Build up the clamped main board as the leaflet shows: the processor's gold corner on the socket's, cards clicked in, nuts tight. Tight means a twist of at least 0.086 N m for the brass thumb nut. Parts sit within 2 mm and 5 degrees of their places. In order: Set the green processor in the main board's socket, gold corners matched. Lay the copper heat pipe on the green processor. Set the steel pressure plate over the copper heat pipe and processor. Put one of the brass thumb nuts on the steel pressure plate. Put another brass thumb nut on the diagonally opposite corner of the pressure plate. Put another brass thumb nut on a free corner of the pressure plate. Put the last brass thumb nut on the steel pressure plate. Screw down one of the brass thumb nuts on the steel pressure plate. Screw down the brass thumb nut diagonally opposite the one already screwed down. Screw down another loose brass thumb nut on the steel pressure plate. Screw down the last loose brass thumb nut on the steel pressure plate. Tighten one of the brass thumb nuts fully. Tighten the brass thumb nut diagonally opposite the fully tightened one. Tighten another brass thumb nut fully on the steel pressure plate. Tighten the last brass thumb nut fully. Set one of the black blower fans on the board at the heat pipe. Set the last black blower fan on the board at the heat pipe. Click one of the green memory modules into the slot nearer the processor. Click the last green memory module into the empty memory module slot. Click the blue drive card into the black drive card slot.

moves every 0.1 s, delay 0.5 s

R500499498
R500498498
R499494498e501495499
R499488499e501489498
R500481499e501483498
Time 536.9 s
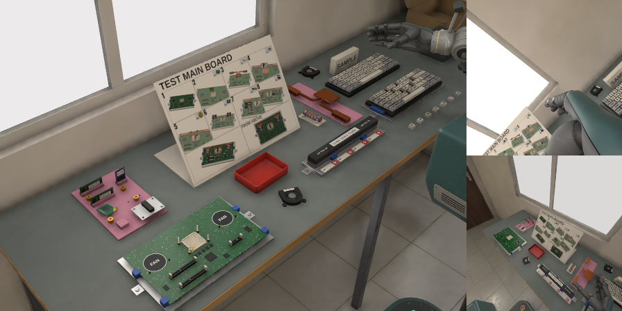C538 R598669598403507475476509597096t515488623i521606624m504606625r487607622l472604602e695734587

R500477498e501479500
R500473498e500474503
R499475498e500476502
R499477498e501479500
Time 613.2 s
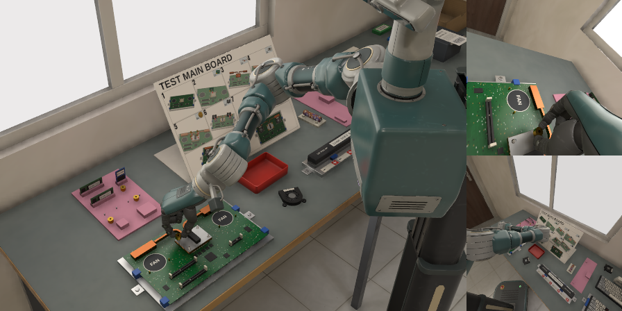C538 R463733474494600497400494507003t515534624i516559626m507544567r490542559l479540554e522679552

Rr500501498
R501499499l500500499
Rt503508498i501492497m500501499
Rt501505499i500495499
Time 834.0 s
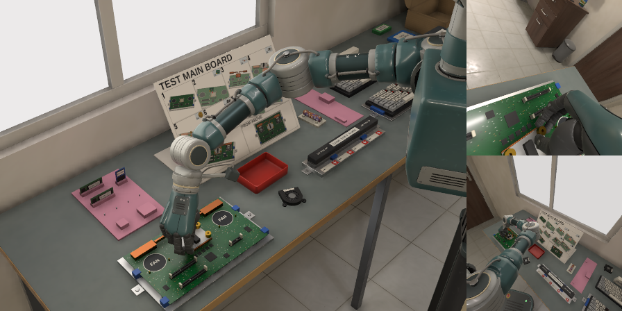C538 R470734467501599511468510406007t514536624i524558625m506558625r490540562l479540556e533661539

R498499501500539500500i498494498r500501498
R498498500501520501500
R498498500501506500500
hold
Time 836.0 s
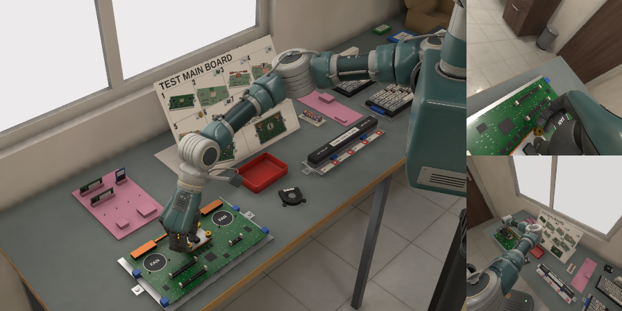C538 R469733467501599510460509409013t514531623i524560625m506559623r491542556l478541551e535665541

R502500500501484500500
R501500501501490501500t500500501i500501500m500501501r500499502l501500501
R501500501501491501500i500502500m500502501r499499504l501499503
R501500500500491500500
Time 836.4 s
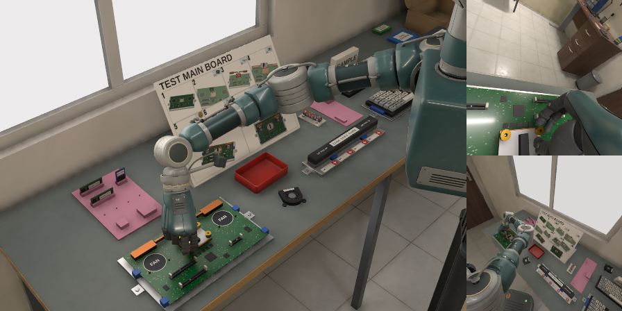C538 R470733467495599510526511404014t514531623i524561625m506559623r491542556l478541551e531667526

R501500500500491500500t501500500m500502500r500500504l500500503
R502500499501492500500r500500502l500500502
R502500500501492500500m500501501r500500502l500500503
R502499500500491500500m501501501r500500502l500500502
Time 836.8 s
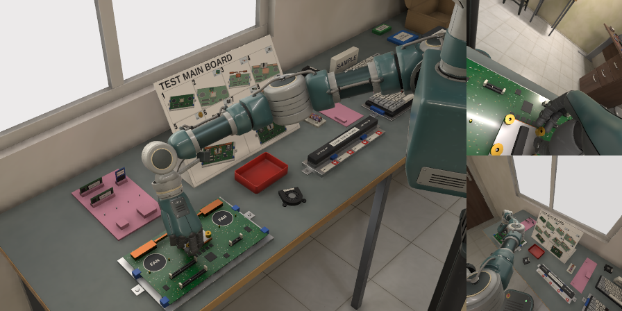C538 R470733467493599509554511416014t514531624i524561625m506559624r491541557l478541551e529666514

R499496500500491502500r500500502
R502497500501492501500r500500502l500500502
R505499501501495500500r500500502
Rr500500502e502502490
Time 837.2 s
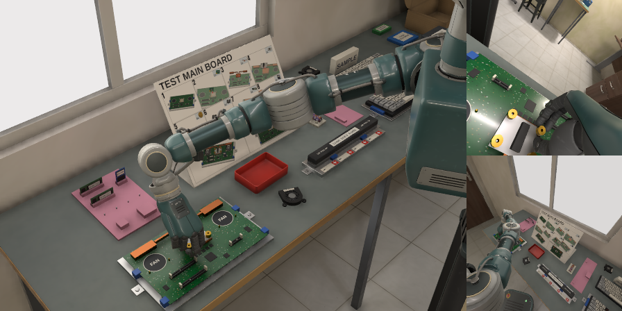C538 R470733467492599508564512424016t515531624i524562625m506561624r490541561l478540555e528664507

R504500501l501499501
R505501500500500499500
hold
hold
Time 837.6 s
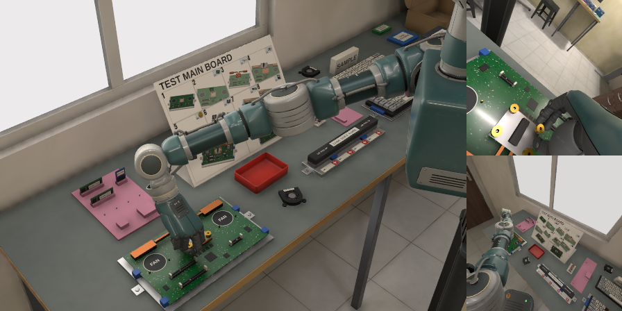C538 R469732467490599508573513433017t515531624i524564625m507562625r490541564l478540558e529662497

R501500500500503500500t500502500i500499500m500498500e501502505
R500501500500507500500t500504500i500496500m500495500e501506514
R501500501500513500500t500504500
R503499499500518500500t500504500i500501500m500496500
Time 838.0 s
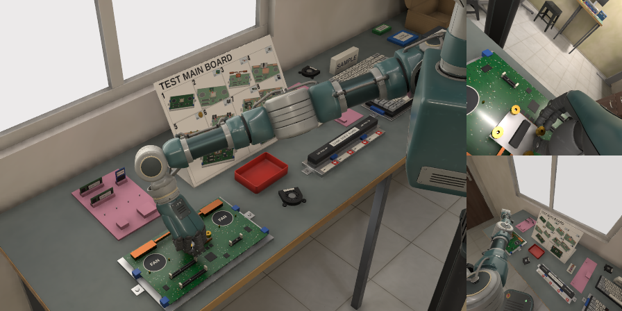C538 R470733467491599508574511434016t515531624i524563625m507562625r490541566l479539559e529663496

R502499500499527500500t500501500i499499500m500499500e505515550
R502500498499538500500t501506498i499496499m499497498r500500499l500500499e507508557
R503500498499545500500t501511496i499493498m499495497r500500497l500500497
R502500498499549500500t502513495l501500497
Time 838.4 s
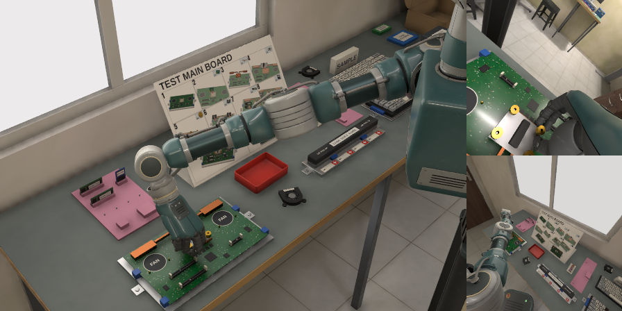C538 R469733466491599508571512431013t515533624i524562625m507560625r490541566l479539559e529664497

R501499497499550500500t503514495i499494498m500495498r500500497e515507542
R501499497499549500500t504513496r500500497l501501498
R501499497499547500500t505513496l500500498e512507524
R500499497499546501500r500500497l500500498e513516513
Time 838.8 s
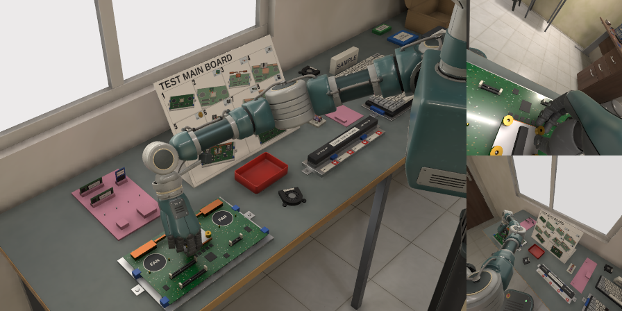C538 R469734466494599511540512409009t514535624i523560625m506557625r490540566l479539559e531670518

R500499497500545501500r500500497l500500498
R500499497500546501500
R500499497500549501500r500501498l500501498
R499498497500544501500
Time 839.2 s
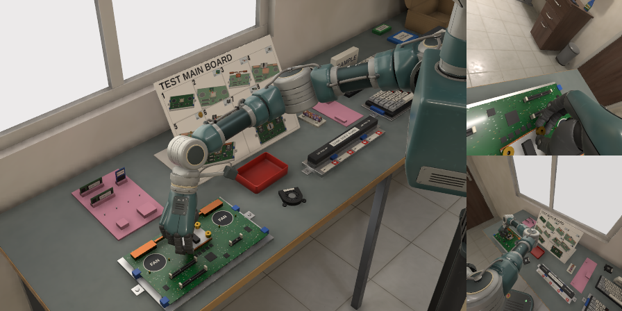C538 R470734466501599511472511405006t513536624i523558625m506556624r490540562l479539556e536672537

R499498497500525501500
Rt506514496r499501499l500501499
R499498497501501500500
hold
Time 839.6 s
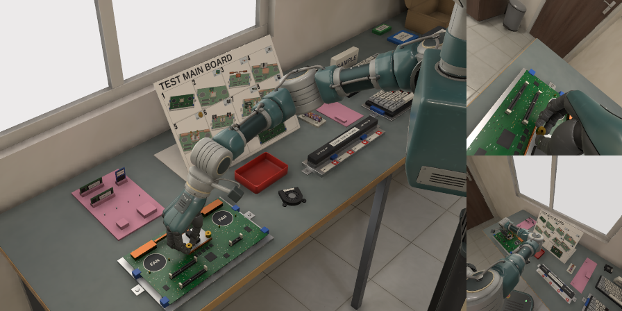C538 R470734466506600507420509441006t513536624i523558625m506555624r491540559l479540553e541678541

Rr500501499l500501499
R499499496
Re493488501
R500499495e489478504
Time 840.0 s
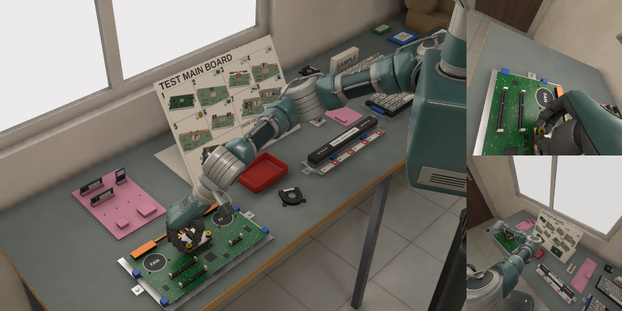C538 R470734466507600503403507477006t513536624i523558625m506555624r490541557l479541552e542681538

Re488474503
Rt505513496i499496499m500497499r500501500e489475502
R500498495500497500500t502506498i500498499m500499499e492481501
R500498495500494500500t500499500i500501500m500501500r500499500e496490501
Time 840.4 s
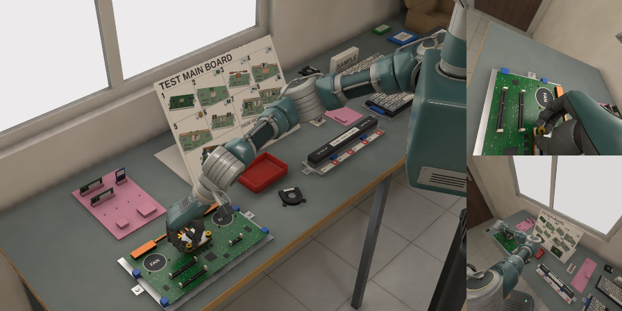C538 R470734466507600504403508478006t514536624i523558625m506555624r490542556l478542551e541681538

R500497495499483500500i500501500r500499500e499492505
R500495495500468500500t501499500i500502500m500501500
R501494495500460500500t501499500i500503500m500502500e497483506
R501496496500459501500t501498500e493479501
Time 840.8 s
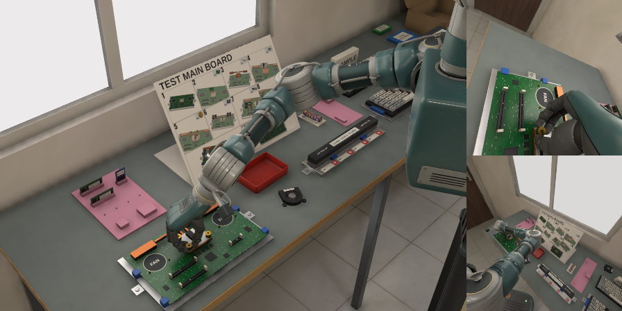C538 R470734466507600504403508478006t514536624i523558625m506555624r490543556l478542551e537672539

R500498498500461501500i500501500m500501499e494484497
R499499500500462501500t500499499
R500499500500462500500i500499500
R501499499500459500500t499501499
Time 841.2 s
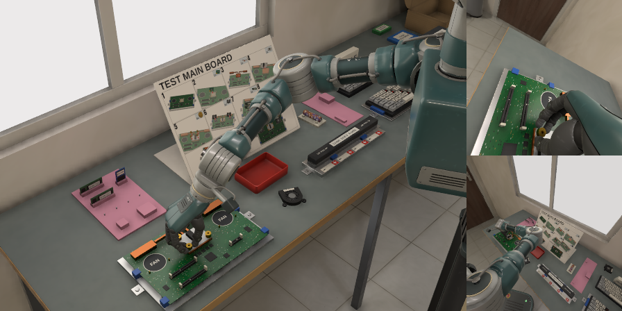C538 R470734466507600506411509455010t513533624i523559625m506558625r490542556l478542551e536667542

R502500499500455500500
R502500499500452500500t500501500
R502501499500450500500
R502501499500456500500
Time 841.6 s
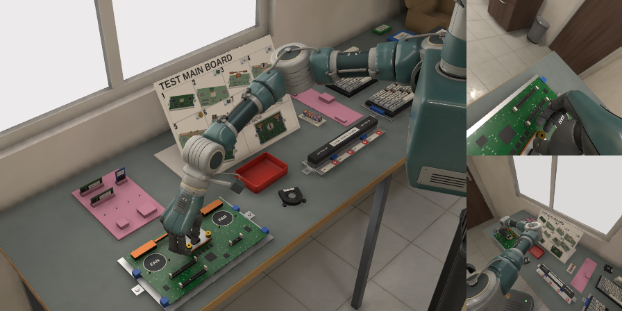C538 R470733465503600510449510414015t514530625i524561625m506559624r490542556l478542551e534662541

R502501499500472500500
R502500499500487500500
R501500500501494501500
R501500500501495501500
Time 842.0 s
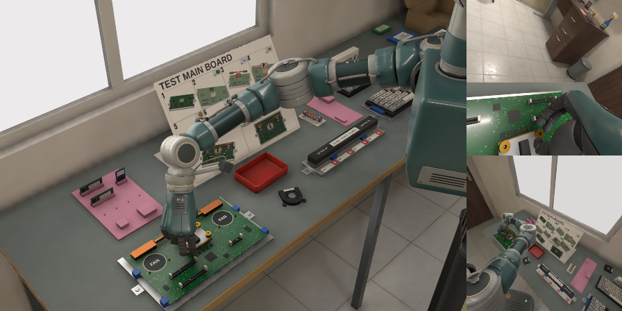C538 R470733466498599511509511401014t514531624i523561625m506560624r490542556l478542551e532666530

R501500500501495500500t499502500
R501500500501495500500t499502500
R501500500500495500500
R502500500500495500500t500502500
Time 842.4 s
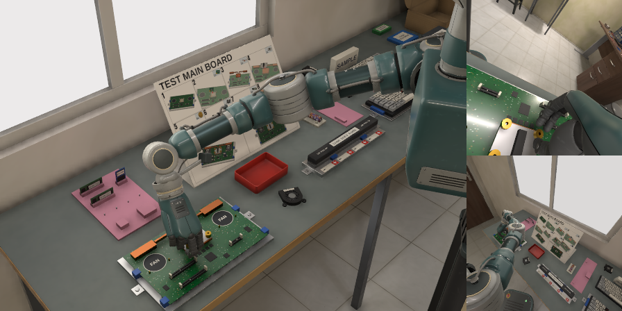C538 R470733465495600508550510414015t514530624i523561625m506560624r490542556l478542551e529665515

R502499500500495501500
R502499499500495501500
R502500500500495500500
R502500499501495500500
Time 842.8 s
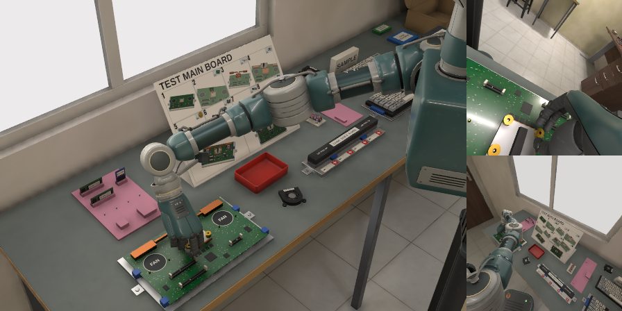C538 R470733466494599509556511418014t514531624i523561625m506560624r490542556l478542551e529665512

R502500499501495500500
R502500500500495500500
R502500500500495500500
R503500500500495500500
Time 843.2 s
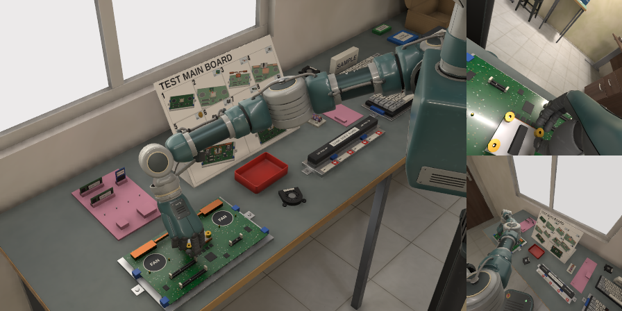C538 R470733466492599508562511422014t514531624i523561625m506560624r490542556l478542551e528664509

R506500498500494500500t500500499
R507501498500494500500e499495491
R506500501500495500500e498493492
R503499503501497500500e500493492
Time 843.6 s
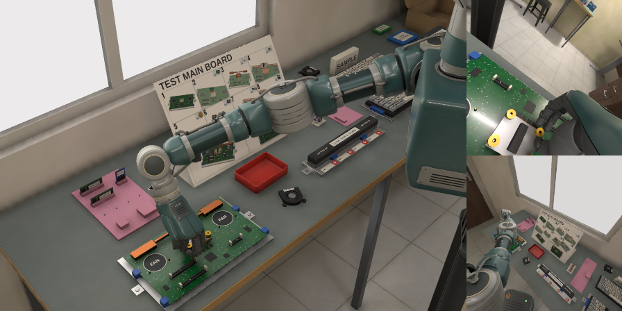C538 R470733466492599508567511427014t514532624i523561625m506560624r490542556l478542551e528663503

Rt502505500e500497496
Re501500499
R504499501t502504500e501501500
Re502502500
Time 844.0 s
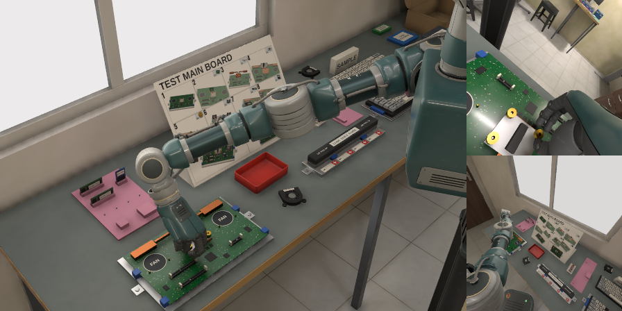C538 R471733465492599507573511433017t513529624i523561625m506560624r490542556l478542551e529662498

hold
Rt503504499
hold
R503500501500502500500t503502500i500497501m500498502r500498510l501497509
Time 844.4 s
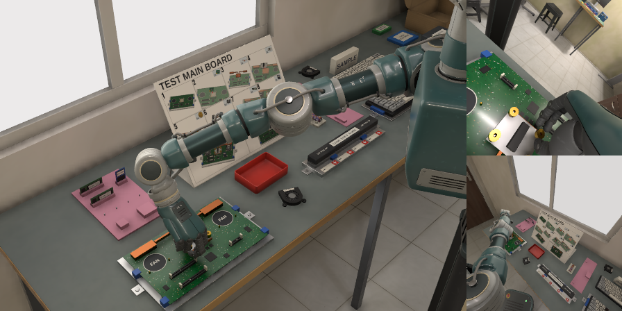C538 R470733465491599508575512435015t513530624i523561625m506560624r490542556l478542551e528660496

R502500501500504500500t502502500
R501500502500509500500t502501500i500496500m500497501
R501500501500515500500t501505499i500500499m500500499
R501499502500519500500t501509498i500498499m500499498r500500499l500500499e496494539
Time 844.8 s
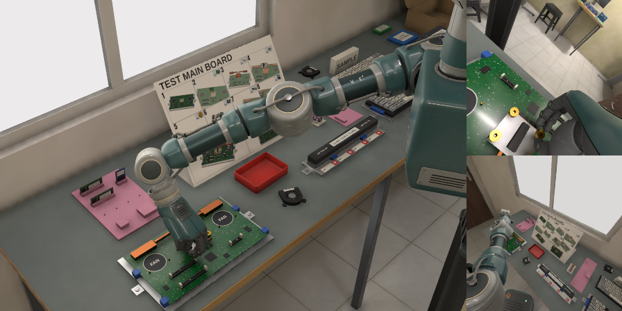C538 R470733466491599508575512435015t513530624i523561625m506560624r490542556l478542551e528660496

R501499501500529500500t502516496i499495498m500495497r500500497l500500497e500499550
R500498501500539501500t502515495i499494498l501500497e505503560
R499497501499546501500t503514496m500493498r500500497l501501497e510505560
R498497501499550501500m499491496r500500497
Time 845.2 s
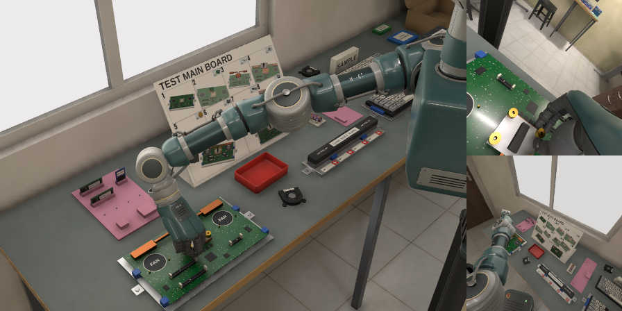C538 R470733466492599509569512428012t514531625i524557625m506557626r490540566l479539559e528659499

R498498500500549501500t504512496m499489495l500500498
R499497500500544501500i498493497m499492496r500500497l500500498
R499497499499539501500i498492497m500495498l500500498
R499498499499535500500e495464498
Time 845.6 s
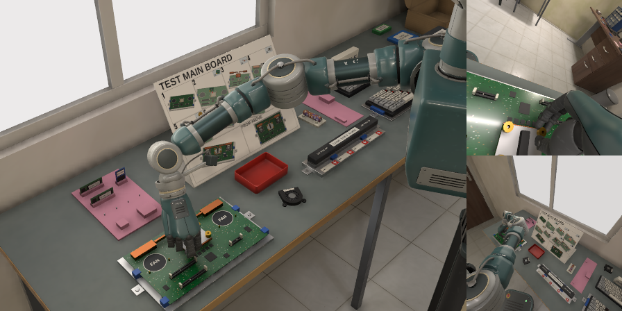C538 R470734467496599511530512405008t513535624i524556625m507560626r490540563l479539557e527657520

R500498499500531500500m500497498r500501498l500501498
R500498499500528500500e494469486
R500498499500526500500e497485491
R500498499500527499500m500498499r499501499l500501499e500499499
